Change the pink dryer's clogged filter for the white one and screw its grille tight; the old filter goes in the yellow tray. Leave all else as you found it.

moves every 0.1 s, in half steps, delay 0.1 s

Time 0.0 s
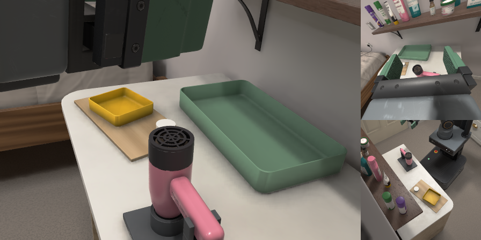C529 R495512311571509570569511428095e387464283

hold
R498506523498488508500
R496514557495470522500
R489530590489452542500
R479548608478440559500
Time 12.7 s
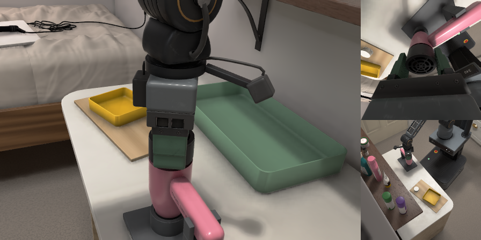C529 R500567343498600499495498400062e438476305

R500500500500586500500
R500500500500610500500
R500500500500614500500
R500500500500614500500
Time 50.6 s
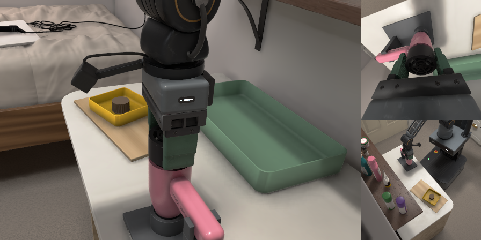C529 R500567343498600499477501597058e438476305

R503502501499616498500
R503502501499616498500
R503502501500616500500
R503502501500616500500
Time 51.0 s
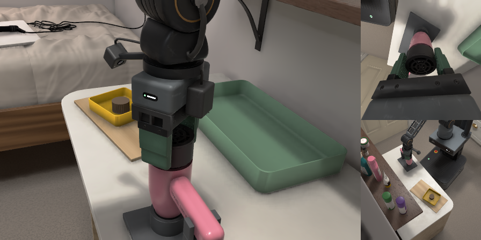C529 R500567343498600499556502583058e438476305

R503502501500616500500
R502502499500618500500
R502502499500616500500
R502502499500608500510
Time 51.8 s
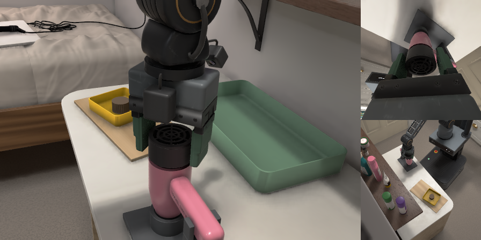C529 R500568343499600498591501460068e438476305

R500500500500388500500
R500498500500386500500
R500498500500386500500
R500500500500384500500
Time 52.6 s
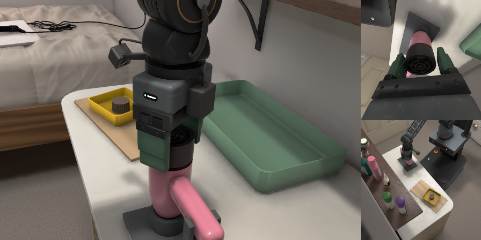C529 R500568343498600498543502590068e438476305

R499500498500386500500
R500500500500384500500
R500500500500386500500
R500500500500386500500
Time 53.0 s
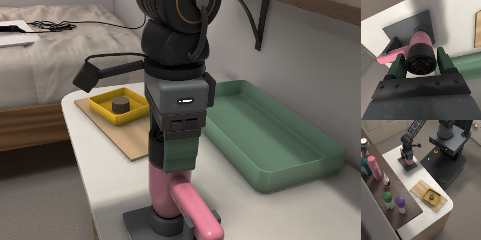C529 R500568343498600499462501592068e438476305

R500500500500386500500
R500500500500386500500
R500500500500384500500
R500500500500386500500
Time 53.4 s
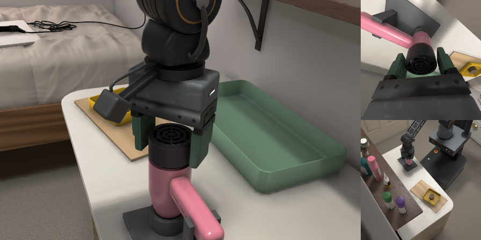C529 R500568343498600499406499534068e438476305

R500500500499384498500
R500500500499386498500
R500500500500386500500
R500500500500386500500
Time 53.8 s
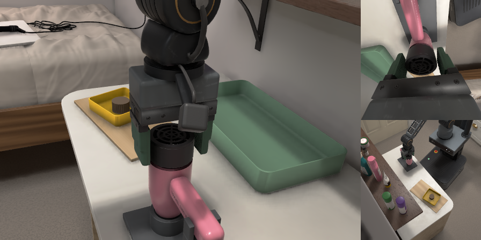C529 R500568343498600498412498453068e438476305

R500500500500386500500
R500500500500384500500
R500500500500384500500
R500500500500392500483
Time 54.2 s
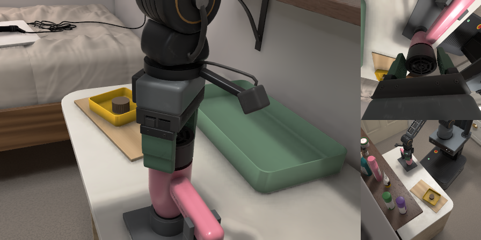C529 R500568343498600499476498403068e438476305

R500498500500426500500
R500500500500462500500
R500500500500486500500
hold
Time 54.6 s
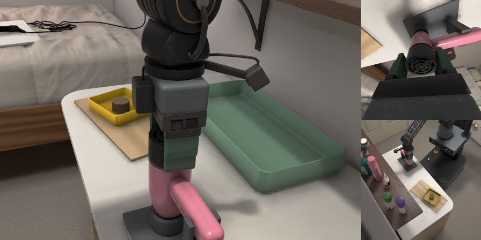C529 R500568343498600499531499405061e438476305

hold
R500500500500546500500
R500500500500594500492
R500500500500616500500
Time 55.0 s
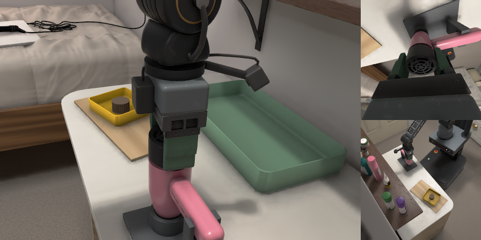C529 R500568343498600499522499402058e438476305

R501500502500614500500
R501500502500614500500
R501500502500614500500
R501500502500616500500
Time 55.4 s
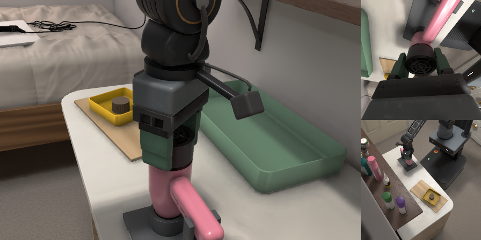C529 R500568343498600498443498418058e438476305

R501500502500616500500
R501500502500614500500
R501500502500614500500
R501500502500616500500
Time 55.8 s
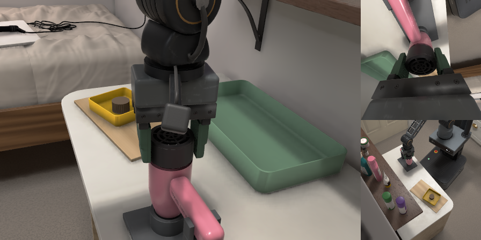C529 R500568343498600498401498488058e438476305

R501500502500616500500
R501500502500614500500
R501500502502616499500
R503500501502616499500
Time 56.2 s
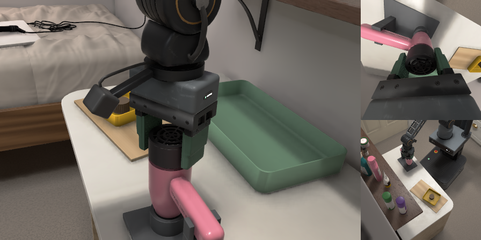C529 R500568343498600498424500565058e438476305

R503500501500616500500
R503500501500614500500
R503500501502614499500
R503500501502616499500
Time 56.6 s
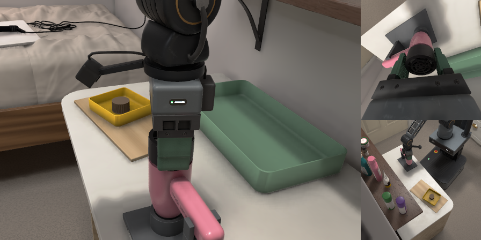C529 R500568343498600498498502600058e438476305

R503500501500616500500
R503500501500614500500
R503500501500614500500
R503500501500616500500
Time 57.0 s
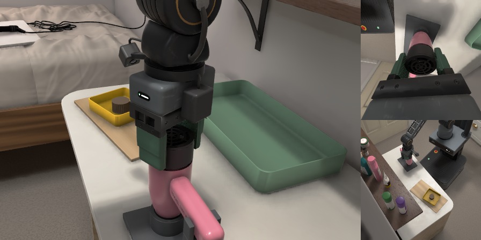C529 R500568343498600498573503569058e438476305

R502500499500616500500
R502500499500614500500
R500500500500608500510
R500500500500576500500
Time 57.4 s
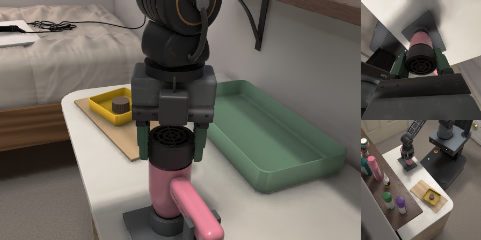C529 R500568343498600499600502492058e438476305

hold
R500500500500468500500
R500500500500414500500
R500500500500388500500
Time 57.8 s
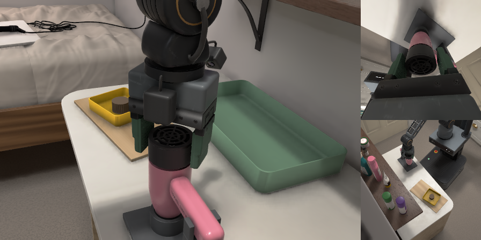C529 R500568343498600499595502468068e438476305

R500500500500386500500
R500500500500384500500
R500500500500384500500
R500500500500386500500
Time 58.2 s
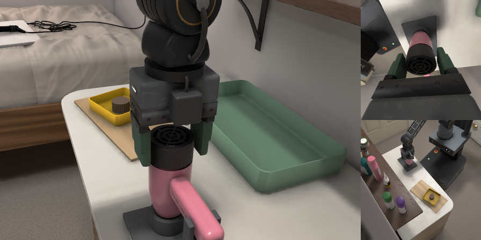C529 R500568343498600498588503548068e438476305

R500500500500384500500
R500500500500386500500
R502500499500386500500
R502500499500384500500
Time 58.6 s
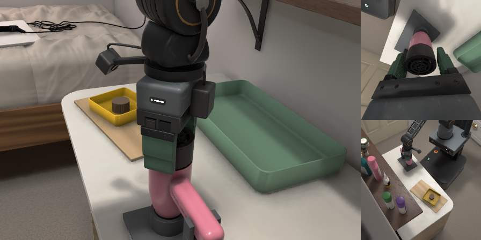C529 R500568343498600498524502597068e438476305

R500500500500384500500
R500500500500386500500
R500500500500386500500
R500500500500386500500
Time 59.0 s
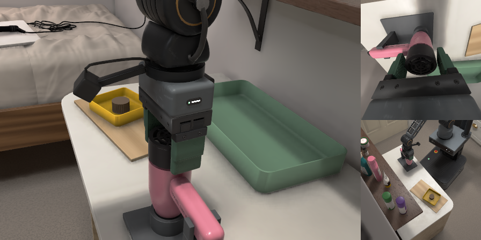C529 R500568343498600499443500583068e438476305

R500500500500384500500
R500500500500384500500
R500500500499392498483
R500500500499424498500
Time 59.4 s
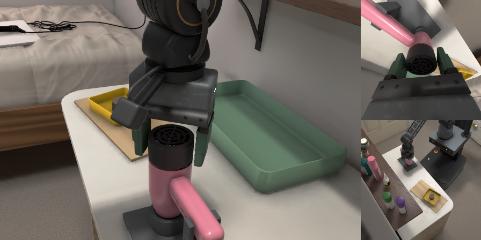C529 R500568343498600499401498513068e438476305

R500500500500462500500
R500500500500488500500
R500500500500496500500
hold
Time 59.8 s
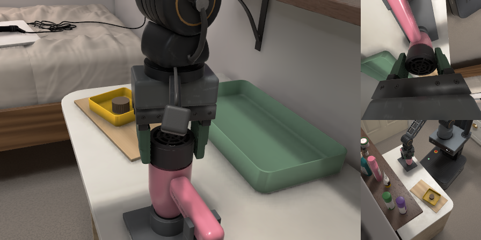C529 R500568343498600498403498477059e438476305

hold
R501500502500548500500
R501500502500594500490
R501500502500614500500
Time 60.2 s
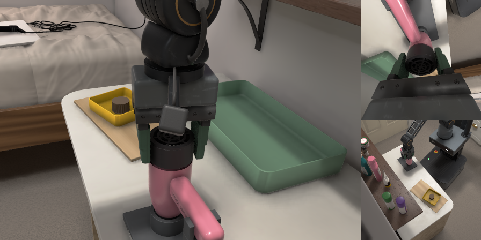C529 R500568343498600498401498489059e438476305

R501500502500616500500
R503500501500616500500
R503500501500616500500
R503500501500616500500
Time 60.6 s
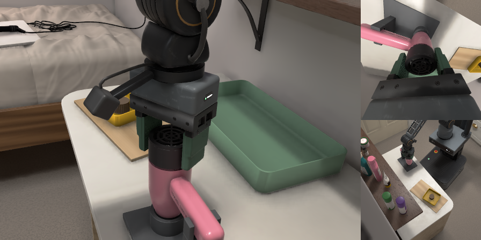C529 R500568343498600498424500565059e438477305

R503500501500618500500
R503500501500618500500
R503500501500616500500
R501500502500616500500
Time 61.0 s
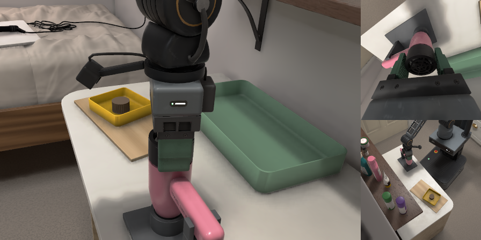C529 R500568343498600498498502600059e438477305

R501500502500616500500
R501500502500616500500
R503500501500616500500
R502500499500616500500
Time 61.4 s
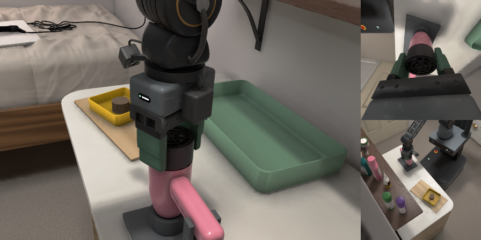C529 R500568343498600498572503569059e438477305

R500500500500618500500
R501500502500616500500
R501500502500610500510
R501500502500576500500
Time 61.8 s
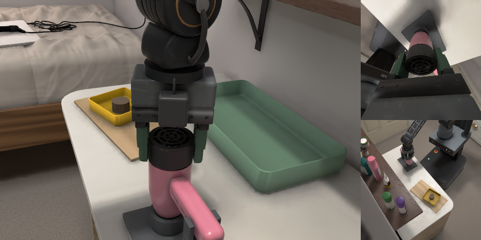C529 R500568343498600498600502492059e438477305

R501500502500530500500
R501498502500466500500
R500500500500414500500
R500500500500390500500
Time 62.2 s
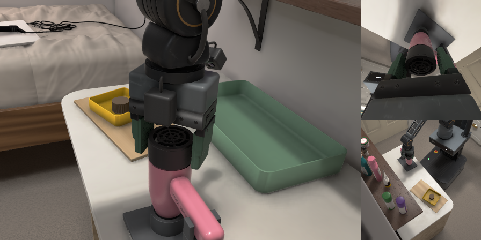C529 R500568343498600499595502469069e438477305

R500500500500386500500
R500500500500384500500
R500500500500386500500
R500500500500386500500
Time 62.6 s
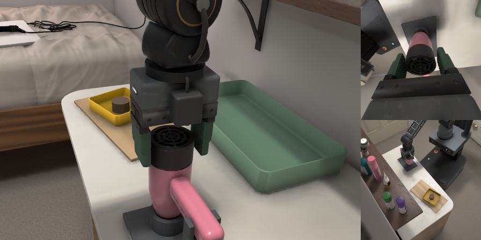C529 R500568343498600499588502548069e438477305

R500500500500386500500
R499500498500384500500
R499500498500386500500
R502500499500384500500
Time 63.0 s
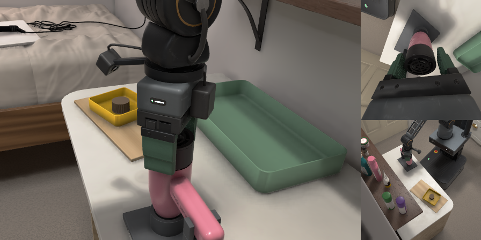C529 R500568343498600499524502597069e438477305

R503500501500386500500
R500500500500386500500
R498500501500386500500
R500500500500384500500
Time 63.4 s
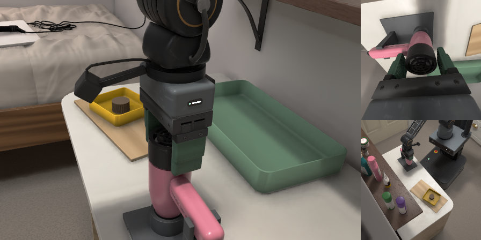C529 R500568343498600499444500583069e438477305

R500500500499384498500
R500500500499384498500
R500500500500384500500
R500500500500384500500
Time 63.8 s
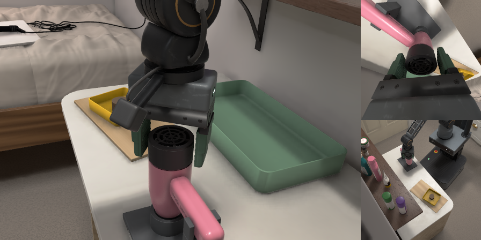C529 R500568343499600498401499513069e438476305

R500500500500386500500
R500498500500386500500
R500500500500392500483
R500500500500426500500
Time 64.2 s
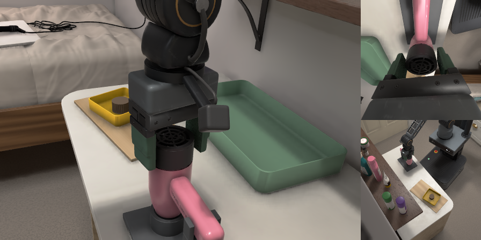C529 R500568343498600499424498435069e438477305

R500500500500462500500
R500500500500486500500
R500500500500504500500
R501500502500542500500
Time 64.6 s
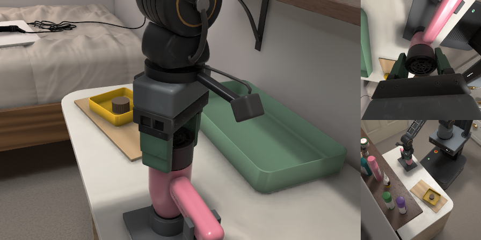C529 R500568343498600499452498412059e438477305

R501500502500582500500
R501500502500604500500
R501500502500606500490
R501500502500606500500
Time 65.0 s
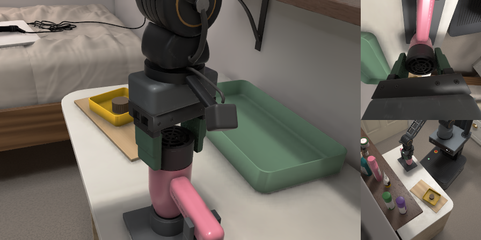C529 R500568343498600499417497445059e438477305

R501500502500608500500
R501500502500608500500
R501500502500608500500
R501500502500608500500
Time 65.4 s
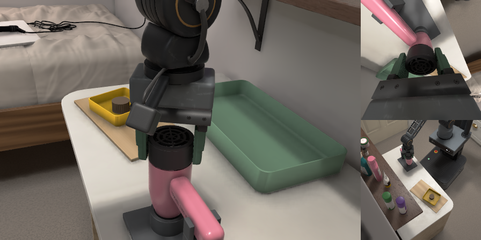C529 R500568343498600499402498517059e438476305

R501500502500608500500
R501500502500608500500
R501500502500606500500
R501500502500606500500
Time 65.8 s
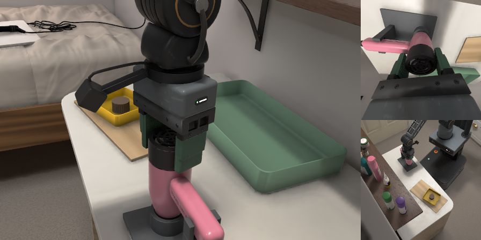C529 R500569343498600498442500581059e438476305

R503500501500606500500
R503500501500608500500
R503500501500610500500
R501500502500608500500
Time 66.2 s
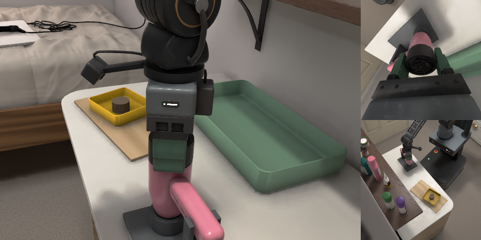C529 R500569343498600498514502599059e438477305

R501500502500606500500
R501500502500608500500
R503500501502606499500
R503500501502598499500
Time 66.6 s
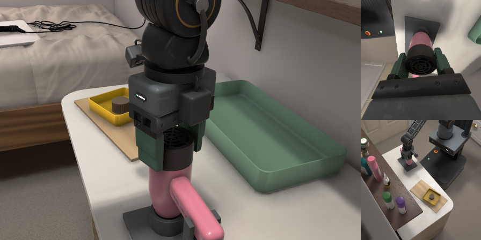C529 R500569343498600498579503562059e438477305

R503500501500588500500
R501500502500576500500
R501500502502562499500
R501500502500550500500
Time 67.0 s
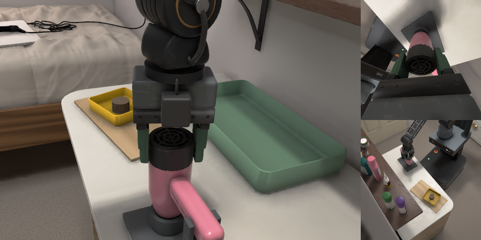C529 R500569343498600498600502504059e438477305

R503500501500540500500
R500500500500526500500
hold
hold
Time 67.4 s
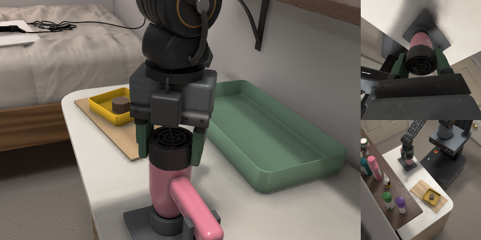C529 R500569343498600498598502480058e438477305

R500500500500508500520
hold
hold
hold
hold
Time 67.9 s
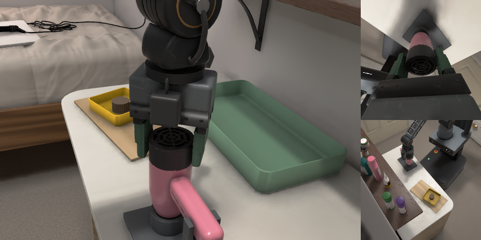C529 R500569343498600498598502478066e438477305

hold
R500496500
R500476500
R500452500502502499516
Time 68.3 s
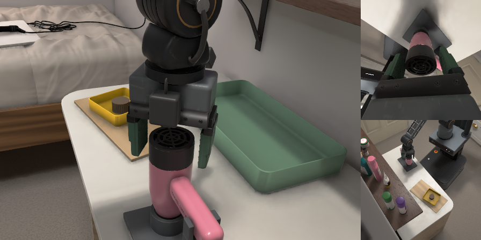C529 R500569343498600498597502476078e438477305

R498436497505500492500
R495436496508500486500
R490448495512500478500
R486462492518500472500
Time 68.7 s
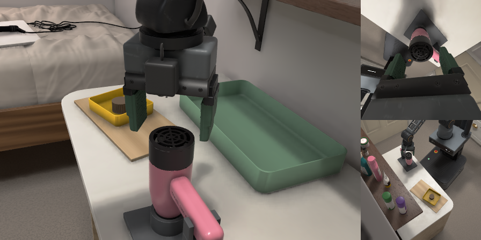C529 R500557342503600502597497476078e432472301

R483470487520500468500
R481476486520500468500
R480480487520500468500
R477480486520500468500
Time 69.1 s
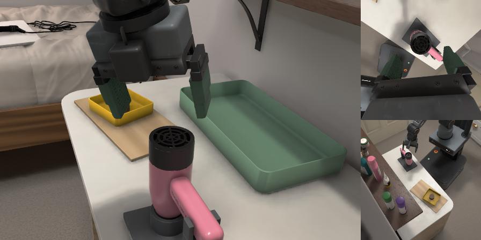C529 R496551340525596515594480474094e419466293

R477482486518500472500
R480486487514500477500
R485492491510500482500
R487494491509500487500
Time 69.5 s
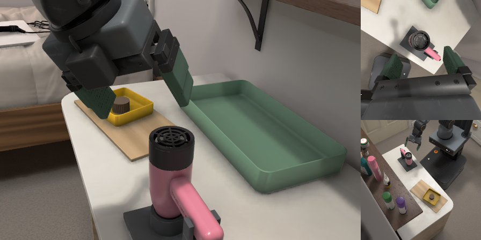C529 R492547338543586527589464471094e407464285

R492496495
R499498498501500497500
hold
hold
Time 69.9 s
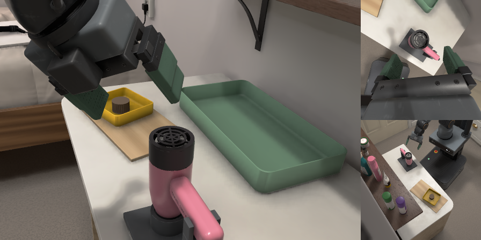C529 R490546337549582530586460469094e403463283

hold
hold
hold
hold
